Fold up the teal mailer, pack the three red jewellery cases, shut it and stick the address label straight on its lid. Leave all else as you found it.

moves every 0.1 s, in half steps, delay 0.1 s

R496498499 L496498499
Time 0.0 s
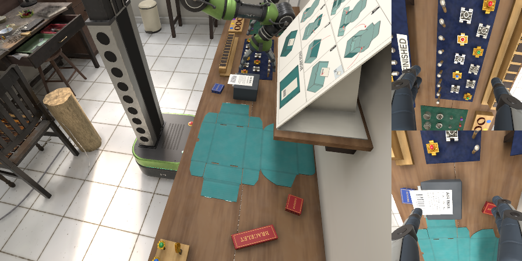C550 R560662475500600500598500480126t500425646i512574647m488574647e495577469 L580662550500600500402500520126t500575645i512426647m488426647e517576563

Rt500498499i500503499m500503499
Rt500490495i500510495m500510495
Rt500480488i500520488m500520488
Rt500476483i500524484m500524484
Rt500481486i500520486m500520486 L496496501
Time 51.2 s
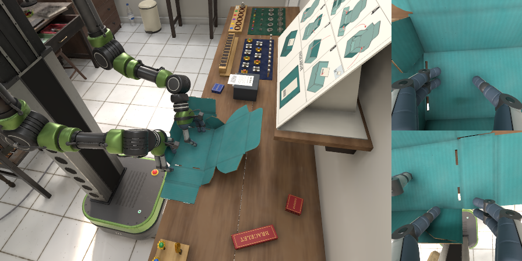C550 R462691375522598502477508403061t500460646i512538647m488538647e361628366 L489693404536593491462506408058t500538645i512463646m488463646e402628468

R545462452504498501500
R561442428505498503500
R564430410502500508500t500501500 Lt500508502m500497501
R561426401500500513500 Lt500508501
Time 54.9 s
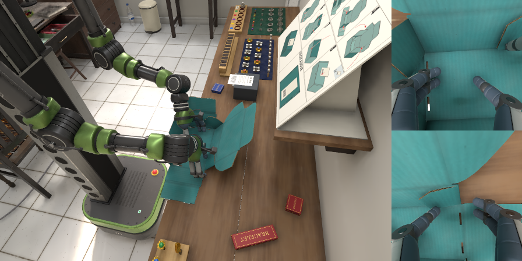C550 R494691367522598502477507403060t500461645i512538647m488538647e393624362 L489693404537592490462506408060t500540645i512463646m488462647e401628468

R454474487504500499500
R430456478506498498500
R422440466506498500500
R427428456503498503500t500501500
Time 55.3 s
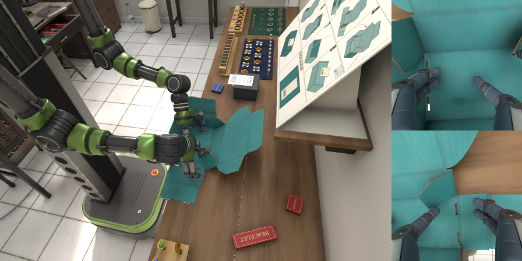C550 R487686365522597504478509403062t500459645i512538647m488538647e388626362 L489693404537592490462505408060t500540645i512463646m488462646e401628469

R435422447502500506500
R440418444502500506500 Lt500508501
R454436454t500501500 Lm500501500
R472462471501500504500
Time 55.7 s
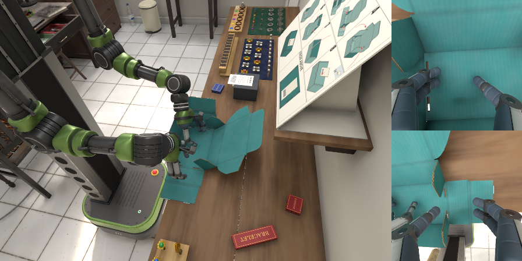C550 R476674357521598506478510403061t500460645i512538647m488538647e379627362 L489693404537592490462505408060t500540645i512463646m488462646e401628468

R487484487
hold
hold
hold
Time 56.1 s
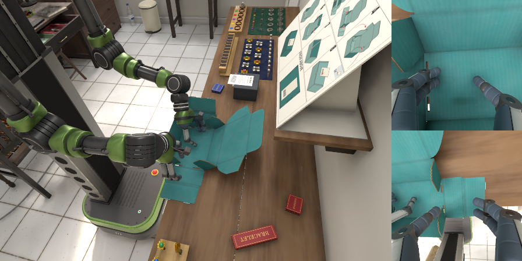C550 R474670355519598506478511403060t500460645i512538647m488538647e378627362 L489693404537592490462505408060t500539645i512463646m488462646e401628468

R504504494507518510500t500494500i500506500m500506500
R510506491517536520500t500486500i500515500m500514500 Lm500502500
R512508486524550528500t500478500i500522500m500522500
R514510485527554531500t500477500i500522500m500521500
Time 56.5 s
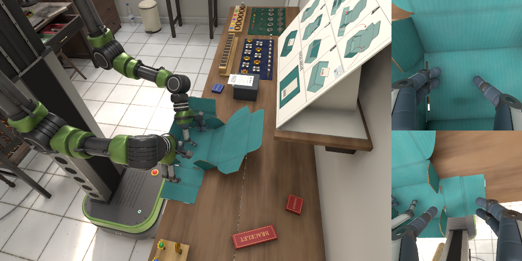C550 R474671354514599509466514407078t500452646i512547647m488547647e379627361 L489693404537592490462505408060t500539645i512463646m488462646e401628468

R513510483529554533500t500477499i500523499m500523499
R513510483529554533500t500474492i500528492m500528492 Lt500507501
R512510484532552534500t500471486i500530486m500530486 Lm500502501
R510510484532552534500t500472483i500529483m500529483
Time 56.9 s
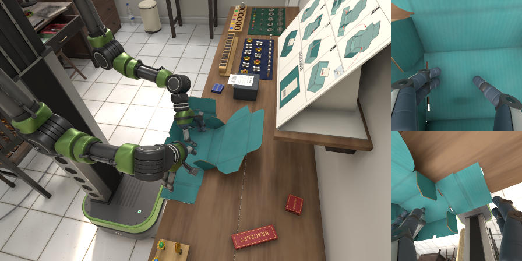C550 R476673352501597523437518425126t500421642i512578644m488578644e385626359 L489693404537592490462505408060t500539645i512463646m488462646e401628468

R512510486532552534500t500481487
R510510486532552534500
R512510486534550533500
R510510486534550535500
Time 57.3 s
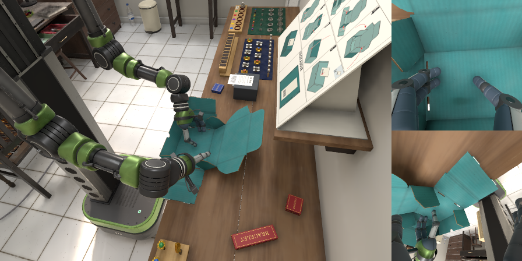C550 R478674350492590542415516450126t500398628i512601629m488601629e390625355 L489693404537592490462506408060t500539646i512463646m488462647e401628468

R510512486536548535500 Lm500503500
R509514489536548535500
R511518490536548535500
R512524492536548535500
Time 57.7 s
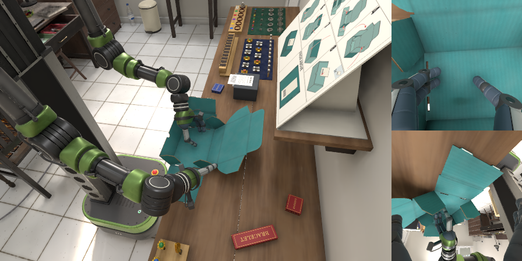C550 R480676348489578562403505477126t500398628i512601629m488602629e393623352 L489693404537592490462506408060t500539646i512463646m488462647e401628468

R518546503533542529500
R521566514526534523500
R522576522516522516500
R520570523507512510500
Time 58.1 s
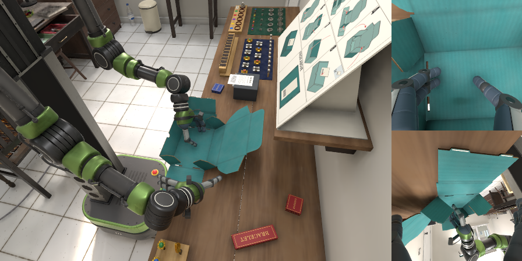C550 R483683349494563577400491500126t500398628i512601629m488602629e397622348 L489693404537592490462506408060t500539646i512463646m488462647e401628468

R512550519
Lm500503499
hold
hold
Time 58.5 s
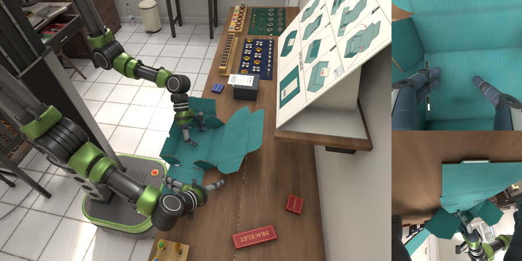C550 R485691352494561579401487503126t500398628i512601629m488602629e402620347 L489693404537592490462506408059t500539646i512463646m488463646e401628468

Lm500501500
Lm500499500
Rt500506506i500502499m500502499 Lm500498500
Rt500498499 Lm500498501
Lm500498501
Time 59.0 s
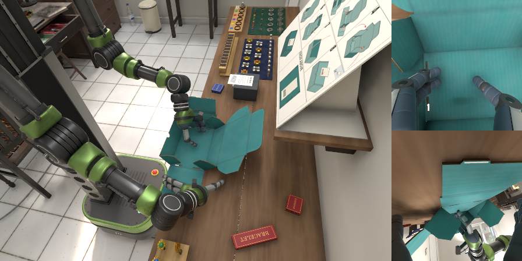C550 R485691352494562579401487503126t500400630i512603628m488603628e401620347 L489693404537592490462505408059t500539646i512463646m488463646e401628469

Rt500496496 Lm500498501
Lm500497501
hold
hold
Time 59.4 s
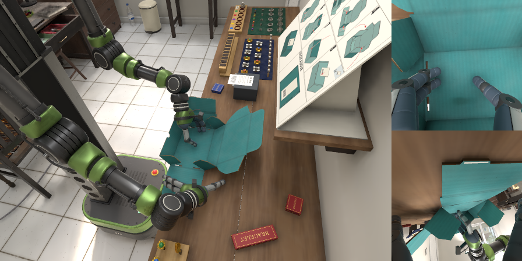C550 R485691352494562579401487503126t500396626i512604628m488604628e401620347 L489693404537592490462505408059t500539646i512463646m488463646e401628469

Lm500497501
Lm500496501
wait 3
Lt500508501m500495501
hold
R502500499
hold
Lt500509501
hold
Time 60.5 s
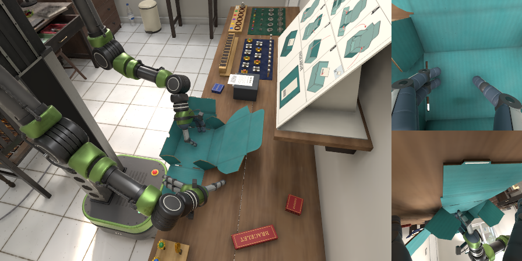C550 R485691352494562579401487503126t500396626i512604628m488604628e402620347 L489693404537592490462506408059t500539646i512463646m488463647e401628468

Lm500495500
hold
R502502512 Lm500495500
R508504531500498500500
R514506550
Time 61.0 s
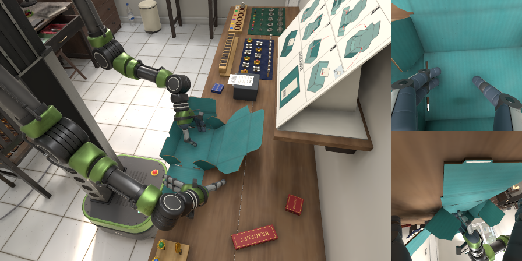C550 R485691353494562579401487503126t500396626i512604628m488604628e402620347 L489693404537592490462505408060t500539646i512463646m488460647e401628469

R518506562501496502500
R506506559 Lm500499500
R484502547502496499500 Lt500509500
R461498536506498498500 Lm500500501
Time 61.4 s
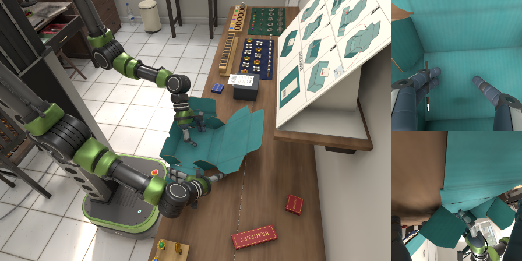C550 R487692362492562578401487501126t500396626i512604628m488604628e403620350 L489693404537592490462505408061t500539646i512463646m488459646e401628469

R445494524507500496500 Lm500501501
R438494522509506495500 Lt500509501
R436494525507512496500
R448494527505520496500 Lm500501500
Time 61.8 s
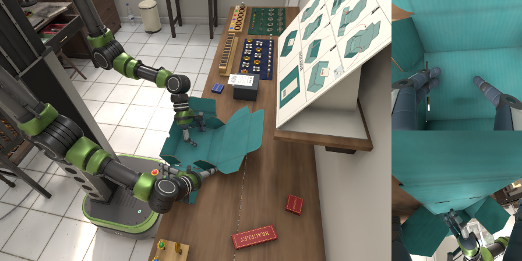C550 R479692366495559581401489501126t500396626i512604628m488604628e394624354 L489693404537592491462506408061t500540645i512463646m488460647e401628468

R467496529503526497500t500505505
R485498526502526499500t500511510 Lm500502500
R494500521502522499500t500512511
R499502515502516499500t500514512 Lt500508501m500503500
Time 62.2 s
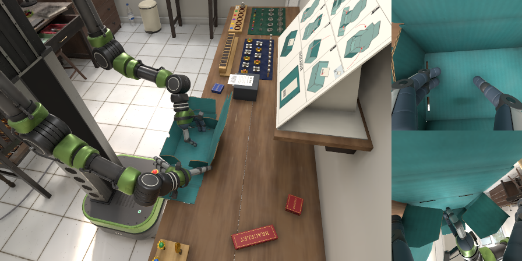C550 R474691370507558581402490515126t500398629i512604628m488604628e380627360 L489693404537592490462506408061t500540645i512463646m488460647e401628468

R497502511
R499502509t500505504
Rt500495495 Lm500504500
Rt500487487
